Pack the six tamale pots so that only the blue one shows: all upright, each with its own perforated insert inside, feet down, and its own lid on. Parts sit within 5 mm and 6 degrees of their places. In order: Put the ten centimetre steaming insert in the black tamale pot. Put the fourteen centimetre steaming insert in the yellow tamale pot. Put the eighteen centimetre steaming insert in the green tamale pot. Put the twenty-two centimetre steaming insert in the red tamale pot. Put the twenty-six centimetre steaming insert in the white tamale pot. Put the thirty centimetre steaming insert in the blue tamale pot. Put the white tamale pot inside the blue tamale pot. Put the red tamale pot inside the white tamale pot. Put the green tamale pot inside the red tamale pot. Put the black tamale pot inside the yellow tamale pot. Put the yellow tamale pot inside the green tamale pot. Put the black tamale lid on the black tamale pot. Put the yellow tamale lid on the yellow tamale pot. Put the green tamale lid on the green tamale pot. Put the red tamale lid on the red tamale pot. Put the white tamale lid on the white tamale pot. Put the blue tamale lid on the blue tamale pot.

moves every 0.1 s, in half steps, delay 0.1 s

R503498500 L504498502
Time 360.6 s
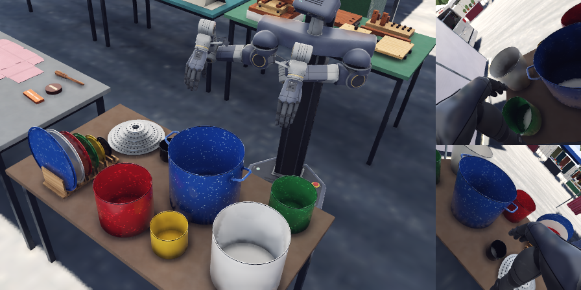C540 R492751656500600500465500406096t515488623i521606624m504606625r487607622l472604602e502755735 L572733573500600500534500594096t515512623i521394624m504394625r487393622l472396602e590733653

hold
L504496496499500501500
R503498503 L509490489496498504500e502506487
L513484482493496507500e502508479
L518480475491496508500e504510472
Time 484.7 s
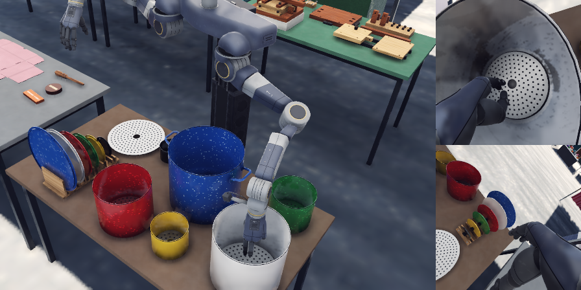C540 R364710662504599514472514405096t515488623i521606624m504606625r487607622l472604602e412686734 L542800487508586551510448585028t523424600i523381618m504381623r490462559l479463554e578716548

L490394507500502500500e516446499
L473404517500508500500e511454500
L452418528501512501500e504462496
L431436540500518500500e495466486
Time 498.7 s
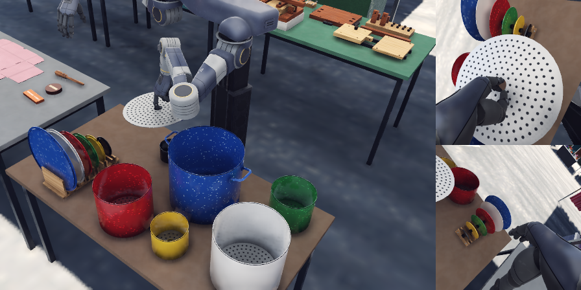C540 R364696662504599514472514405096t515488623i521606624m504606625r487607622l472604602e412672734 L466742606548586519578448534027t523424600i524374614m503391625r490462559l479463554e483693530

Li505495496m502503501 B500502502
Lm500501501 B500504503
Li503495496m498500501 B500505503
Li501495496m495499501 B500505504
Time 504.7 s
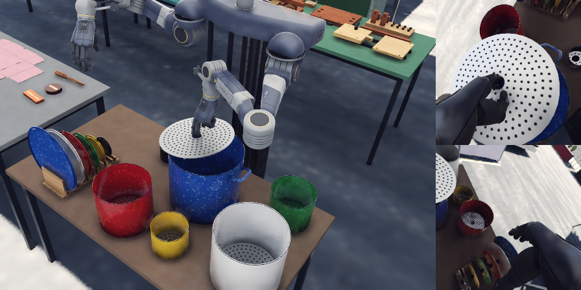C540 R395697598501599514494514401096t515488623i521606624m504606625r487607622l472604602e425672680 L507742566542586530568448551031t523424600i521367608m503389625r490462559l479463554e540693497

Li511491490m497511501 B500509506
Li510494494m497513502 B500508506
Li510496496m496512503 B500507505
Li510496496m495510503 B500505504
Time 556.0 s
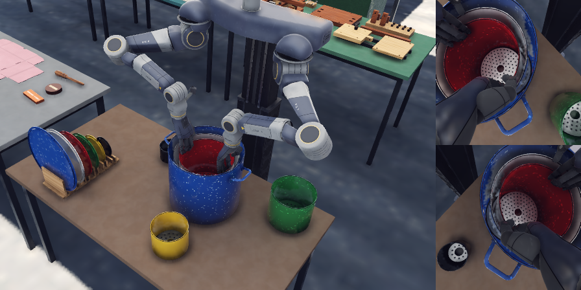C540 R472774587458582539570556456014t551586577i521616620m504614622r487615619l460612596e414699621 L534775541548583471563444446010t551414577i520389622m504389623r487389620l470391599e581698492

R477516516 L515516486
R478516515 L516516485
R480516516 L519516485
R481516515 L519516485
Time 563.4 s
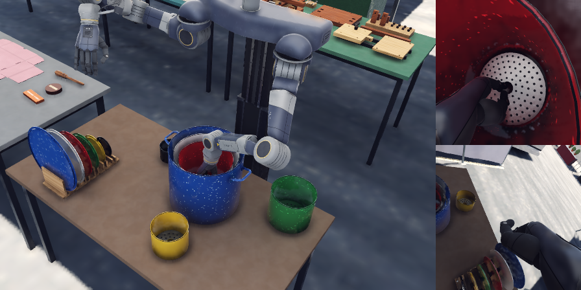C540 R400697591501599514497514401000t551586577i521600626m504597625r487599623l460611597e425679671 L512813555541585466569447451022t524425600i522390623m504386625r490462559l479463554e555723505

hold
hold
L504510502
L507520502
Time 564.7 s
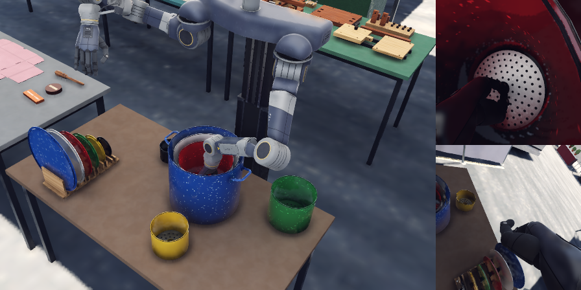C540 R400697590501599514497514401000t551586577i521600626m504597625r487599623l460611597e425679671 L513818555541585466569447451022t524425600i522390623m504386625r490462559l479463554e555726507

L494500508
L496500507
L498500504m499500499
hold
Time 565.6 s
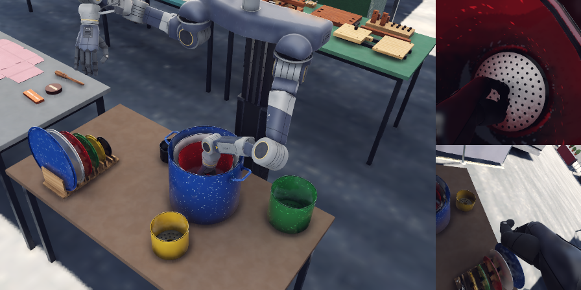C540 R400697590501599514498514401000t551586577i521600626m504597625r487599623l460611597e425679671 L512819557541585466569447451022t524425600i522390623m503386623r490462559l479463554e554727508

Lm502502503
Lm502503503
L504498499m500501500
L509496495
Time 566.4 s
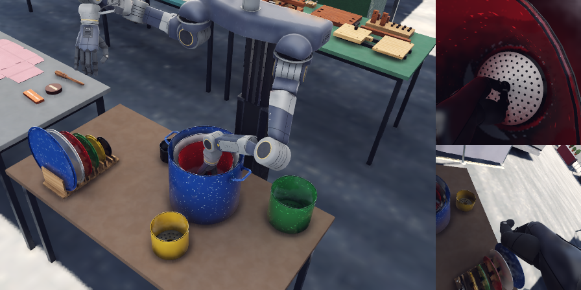C540 R400697590501599514498514401000t551586577i521600626m504597625r487599623l460611597e425679671 L513813556540585466569447451021t524425600i522390623m504387625r490462559l479463554e555725506

L501406501e495458474
L503404500e497460476
L503404500e496462479
L503404500e494464481
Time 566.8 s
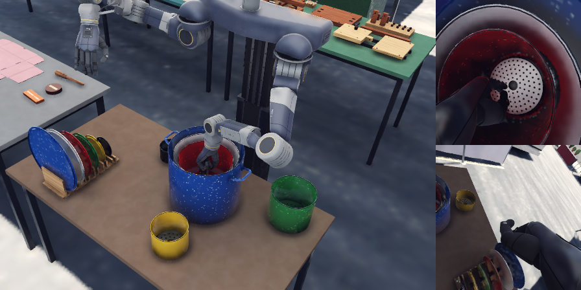C540 R400697591501599514498514401000t551586577i521600626m504597625r487599623l460611597e425678671 L513793556540585466569447451021t524425600i522390623m504387625r490462559l479463554e555716500

L504404502e492462483
L503404503e489464485
L501404501e488462487
L503406500e486462488
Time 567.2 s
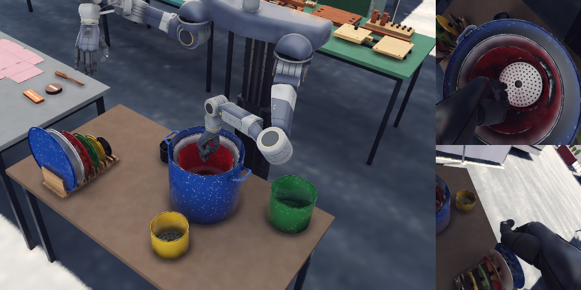C540 R400697590501599514497514401000t551586577i521600626m504597625r487599623l460611597e425678671 L513771556540585466569447451021t524425600i522390623m504387625r490462559l479463554e554708497

L503418500e486466491
L501436501e486474494
L503460503
L504484502
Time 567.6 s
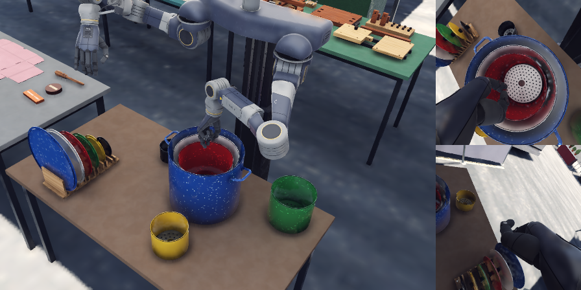C540 R400697590501599514498514401000t551587577i521600626m504597625r487599623l460611597e425678671 L513755556540585466569447451021t524425600i522390623m504387625r490462559l479463554e552701495

L503496500
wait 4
L503500500
hold
hold
B497502500
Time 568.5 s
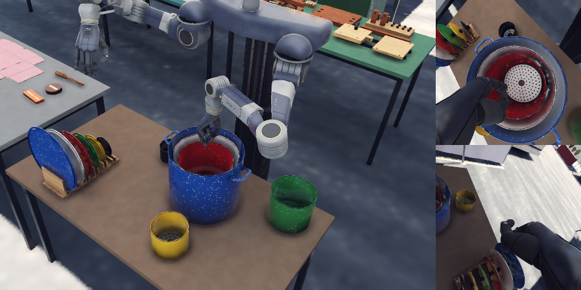C540 R400697590501599514498514401000t551587577i521600626m504597625r487599623l460611597e425679671 L513754556541585466569447451021t524425600i522390623m504387625r490462559l479463554e551700494

B489507500
B478514500
B467522500
B458528500
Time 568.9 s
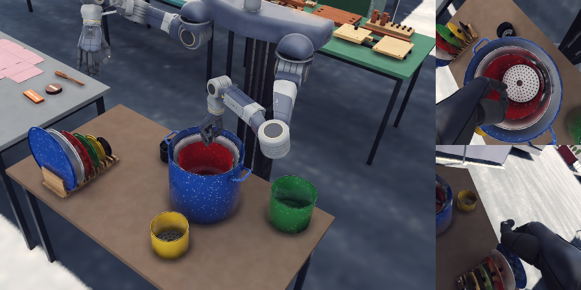C540 R403698592501599515498515401000t551587577i521600626m504597625r487599623l460611597e430678673 L516755557541584466569447451021t524425600i522390623m504387625r490462559l479463554e556700496

B452531499
B449533499
B450533500
B454530500
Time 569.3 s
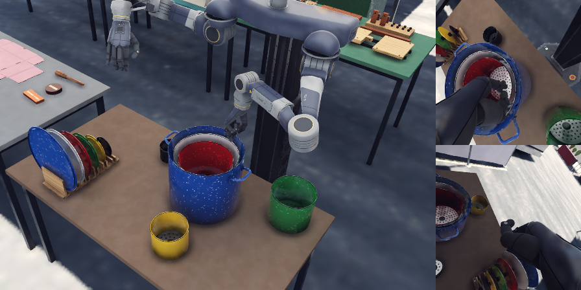C540 R429696601500599514497514401000t551587577i521600626m504597625r487599623l460611597e453678681 L542754566540585465569447451021t524425600i522390623m504387625r490462559l479463554e579700505

B460526500
B468521500
B478515500
L499500499 B489507499
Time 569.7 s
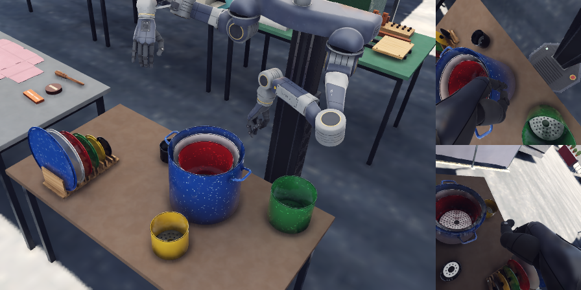C540 R449696608500599514497514401000t551587577i521600626m504597625r487599623l460611597e473679688 L561754574540585465569447451021t524425600i522390623m504387625r490462559l479463554e599700512

hold
hold
hold
hold
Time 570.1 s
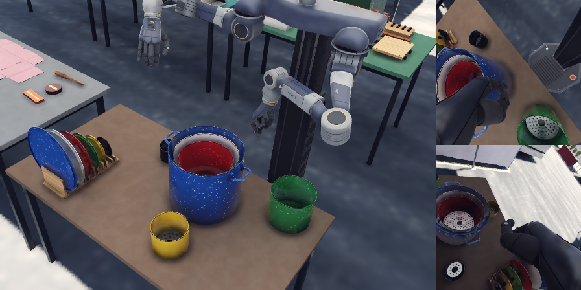C540 R451697609501599514497514401000t551586577i521600626m504597625r487599623l460611597e476679689 L564754575540585465569447451021t524425600i522390623m504387625r490462559l479463554e602700513

R513494505499500501500
hold
hold
hold
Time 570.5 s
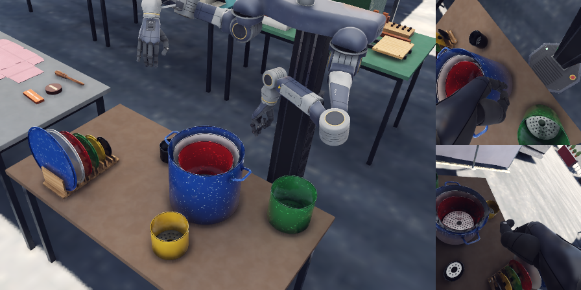C540 R451696610500599514497514401000t551586577i521600626m504597625r487599623l460611597e477679690 L564754575540585465569447451021t524425600i522390623m504387625r490462559l479463554e602700513

hold
R521506494503498500500 L502502493500502500500
R549512485504496502500 L506504483500504500500
R573524476506494500500 L509506475500504500500
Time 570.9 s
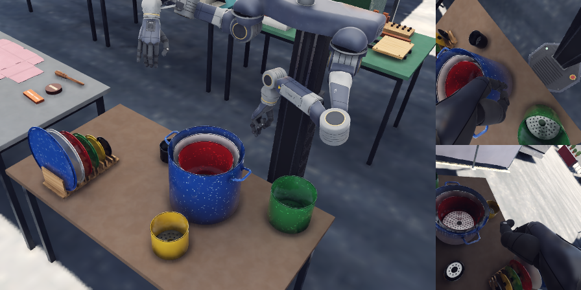C540 R452697609501599515498515401000t551586577i521600626m504597625r487599623l460611597e477679690 L564755574540585465569447450021t524425600i522390623m504387625r490462559l479463554e603700513

R586536469508492500500e493502493 L510508469501506499500
R592546466508492500500e491500487 L510512461500508497500
R592550466508492500500e486502483 L510514455500510497500
R592552466508492500500 L512516451501512499500
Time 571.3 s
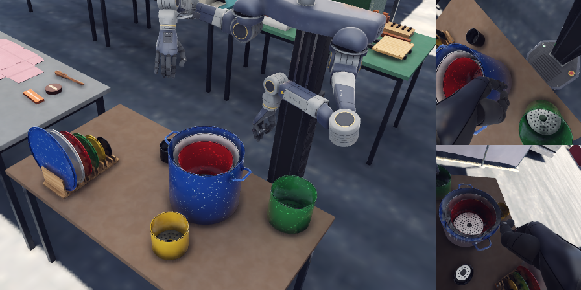C540 R469705603499598520503520402000t551586577i521600626m504597625r487599623l460611597e476680688 L565757567540584464566446447021t524425600i522390623m504387625r490462559l479463554e610700511

R593550468508492500500 L516516450501512499500
R593550468508492500500 L520518451500512497500
R593552468508490500500e469492441 L520516451500512497500e547486497
R592552466508490500500e468490428 L521518453500512497500e542484499
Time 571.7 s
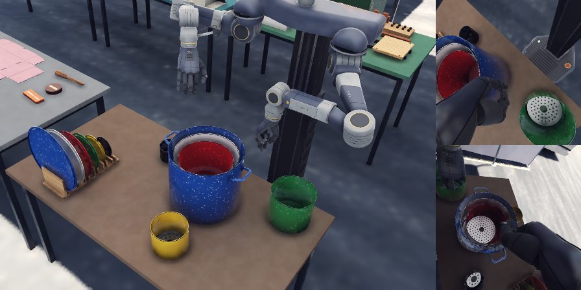C540 R489717596497596527509527404000t551586577i521600626m504597625r487599623l460611597e471680680 L568760556538584461560445441021t524425600i522390623m504387625r490462559l479463554e621698510

R590552468508492500500e469492411 L524518453500510497500
R590554468508492500500 L527518456500510497500
R590554468507492499500 L527518456501512499500
R590554468507492499500 L528518457501512499500
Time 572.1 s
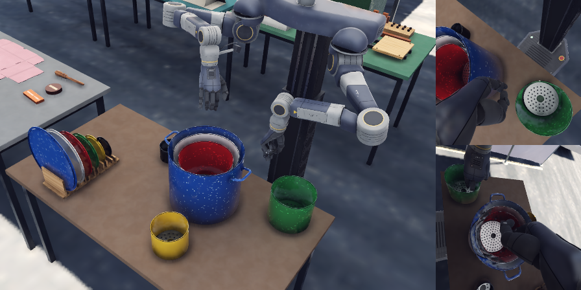C540 R508729589494594534515534407000t551586577i521600626m504597625r487599623l460611597e464678661 L573764545537583458553444436021t524425600i522390623m504387625r490462559l479463554e631696510

R592554469508492500500 L533518459500512497500
R592554469508492500500 L534518460500512497500
R589556469508490500500e526516369 L535520462500510497500
R589556469508490500500 L535520464499510499500e538488508
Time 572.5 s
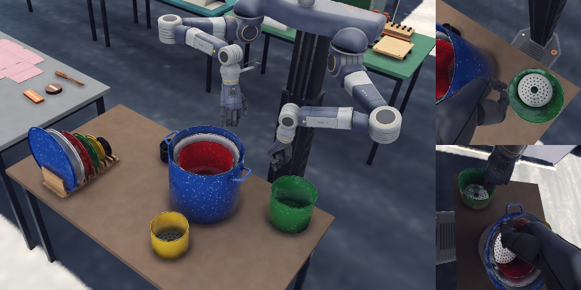C540 R528741582492591540521541411000t551586577i521600626m504597625r487599623l460611597e464682633 L579769536534583455546444431021t524425600i522390623m504387625r490462559l479463554e641695511

R589556469508492500500 L537520466499510499500e534488510
R587558470507492499500 L537520466501510499500e532490511
R586558469507492499500 L538520467501512499500
R584558470508492500500 L539522469500512497500
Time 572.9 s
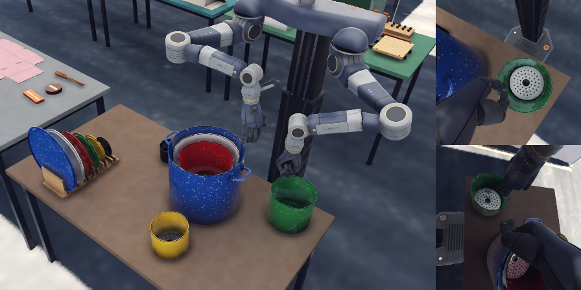C540 R547754575489588546527547416000t551586577i521600626m504597625r487599623l460611597e474688607 L587773527532582453540444428021t524425600i522390623m504387625r490462559l479463554e649692514

R586560472508490500500 L539522472500510497500
R583564472506490500500 L538522476500508497500
R580564472506492500500e580536445 L535524479500508497500
R574566474507494499500e581534455 L529522484
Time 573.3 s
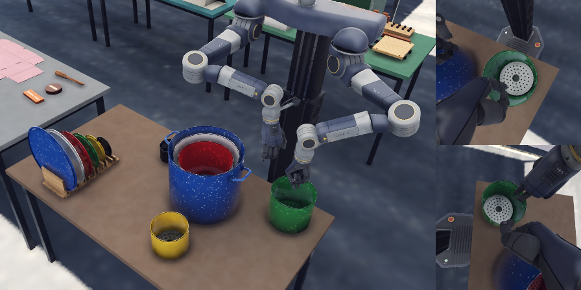C540 R565767568485585551532553422000t551586577i521600626m504597625r487599623l460611597e491697590 L595779520529582451533443425021t524425600i522390623m504387625r490462559l479463554e655691517

R567566475507494499500e576536467 L522520488500506500500
R547558483503494500500e559532481 L513518493
R527546491e536524491 L507516499499502499500
R510526499499500499500
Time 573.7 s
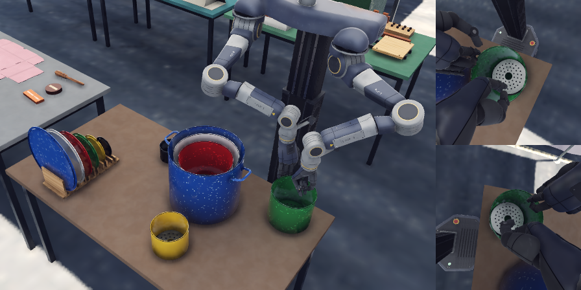C540 R580781563482581555536558427000t551587577i521600626m504597625r487599623l460611597e508705582 L600784517527582450529443423021t524425600i522390623m504387625r490462559l479463554e659692518

hold
hold
hold
hold
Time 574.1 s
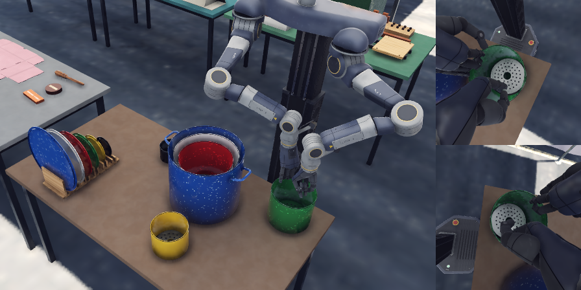C540 R581785562483582555536557426000t551587577i521600626m504597625r487599623l460611597e509707582 L601785517528582449529443423021t524425600i522390623m504387625r490462559l479463554e658693518

hold
R498498504
L498498504
hold
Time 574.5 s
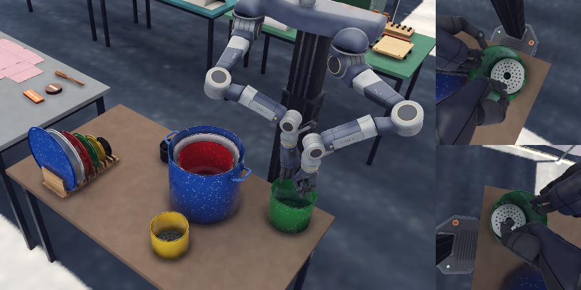C540 R581785562483582555536557426000t551587577i521600626m504597625r487599623l460611597e509707582 L601785517528582450529443423021t524425600i522390623m504387625r490462559l479463554e658693518

hold
hold
Lt499501502
Lt497516514i499500500m500501500r500501503l501500501
Lt494543525i500502501m500503500r500503525l502505511
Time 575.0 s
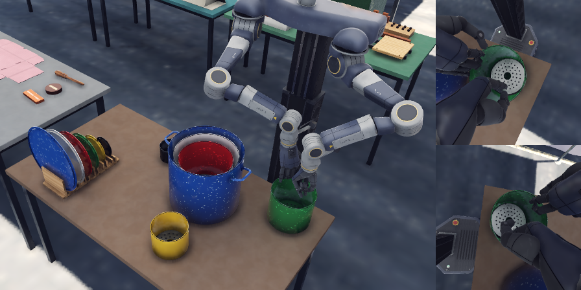C540 R581784562483582555536557426000t551587577i521600626m504597625r487599623l460611597e509707582 L601785517528582449529443423022t523426602i522390623m504387625r490462559l479463554e658693518

Lt493568522i500504501m500505500r498475557l500494540
Lt495567509m500505500r496438557l495460552
Lt497546499i500502501r498435534l489432534
Lt499524495l493441507
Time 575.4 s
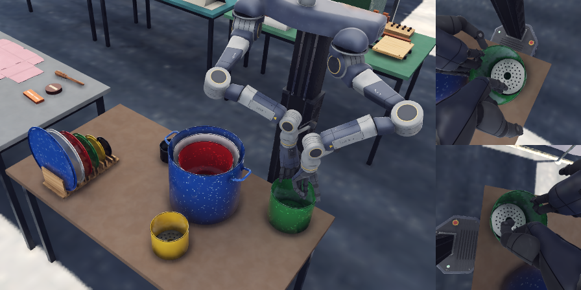C540 R581785562483582555536557426000t551587577i521600626m504597625r487599623l460611597e509707582 L601785517528582450529443423088t516496626i521394624m504393625r488424622l476443606e658693518

Lt500510497r500484498l498470494
Lr500491499l501490495
Lt512497500m500502500l500495497
Lt515481503l498495497
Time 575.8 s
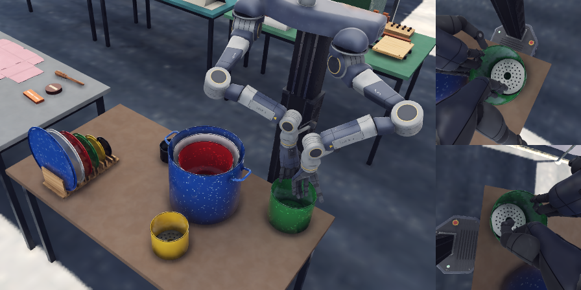C540 R581785562483582555536557426000t551587577i521600626m504597625r487599623l460611597e509707582 L601785517528582450529443423096t516511623i521394624m504393625r488395622l472398603e658693518

Lt514472504l498495497
Lt510469501l498495497
Lt508466496
Lt507467492
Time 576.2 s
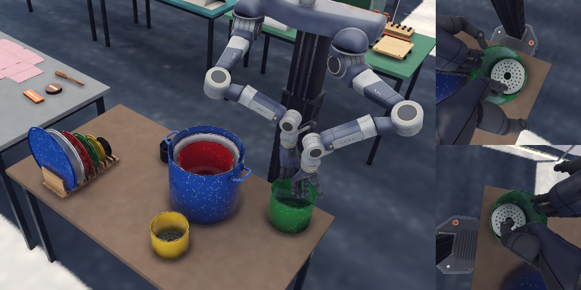C540 R581785562483582555536557426000t551586577i521600626m504597625r487599623l460611597e509707582 L601785517528582450529443423071t534481626i521395624m504395625r488393622l470393601e658693518

Lt504468488
Lt502470484
Lt500473481
Lt498476479
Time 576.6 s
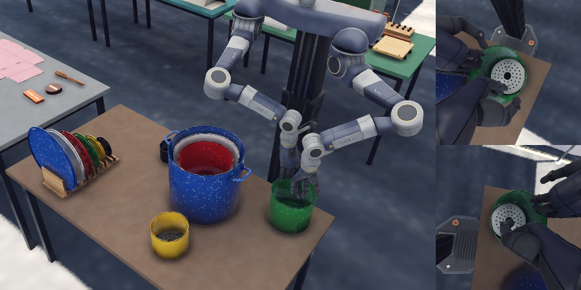C540 R581785562483582555536557426000t551586577i521600626m504597625r487599623l460611597e509707582 L601785517528582450529443423031t539440611i521395624m504395625r488393622l470391599e658693518

Lt497481480
Lt499489485
Lt506494489
Lt508497492
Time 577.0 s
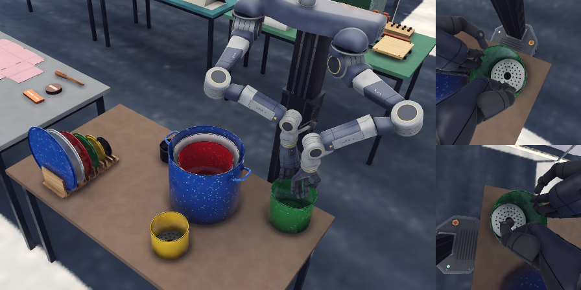C540 R581785562483582555536557426000t551586577i521600626m504597625r487599623l460611597e509707582 L601785517528582449529443423008t539418588i521395624m504395625r488393622l470392599e658693518

Lt508498493
Lt506498495
Lt505498495
hold
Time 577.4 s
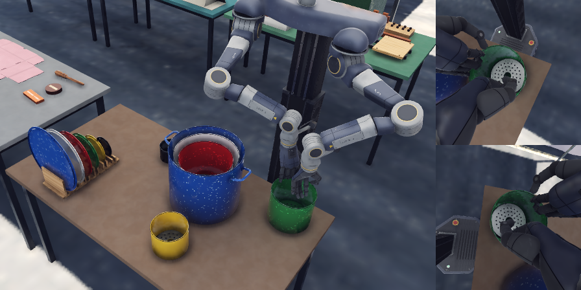C540 R581785562483582555536557426000t551586577i521600626m504597625r487599623l460611597e509707582 L601785517528582450529443423005t549415580i521395624m504395625r488393622l470393601e658693518

R501508504 L500508503
R503526506 L503526506
R504542507 L504542507
R503546506 L503548503
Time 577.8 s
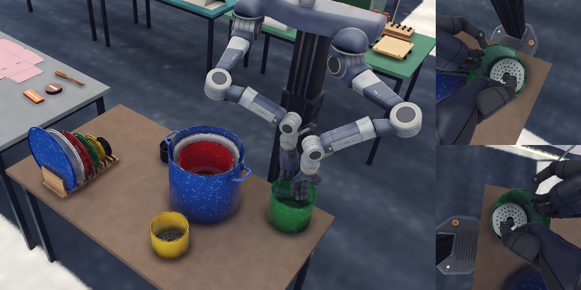C540 R581788563483582555536557426000t551586577i521600626m504597625r487599623l460611597e510708582 L601789517528582450529443423004t551413577i521395624m504395625r488393622l470392599e658694519

R498542507 L501542499
R495530513e504510504 L504528493
R494518520 L508514485
R492508524 L511504479
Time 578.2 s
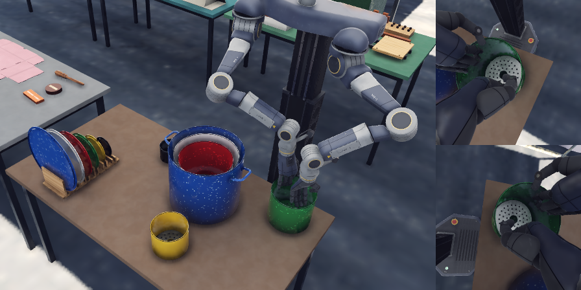C540 R581796564483582555536557426000t551586577i521600626m504597625r487599623l460611597e512712583 L602797516528582449529443423004t551413577i521395624m504395625r488393622l470391599e657700519

R489504529 L512498478
R489502529 L512498475
R489504532 L512498475t499500500
R487506536 L514498471m499503502
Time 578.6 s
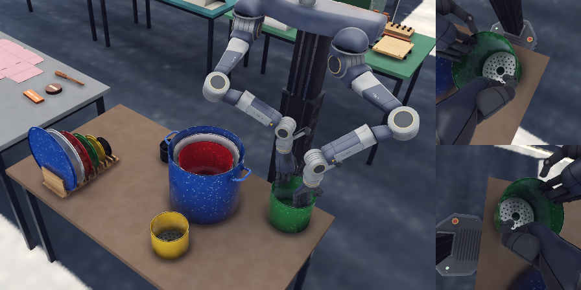C540 R579797569483583554536556425001t551586577i521603625m504601624r488602623l460611597e508713585 L604797511527582450529444423007t551413577i521392623m504392624r488392622l470391599e658699520

R487506536m500495501r500495501 L515498469i499507502m499508503r500503500
R489508532r500493502 L512500472i500511504m498510503r499506501
L512498475m498513503r499510503l498501501
R492506527 L511496476i500512505r500514504l497502502
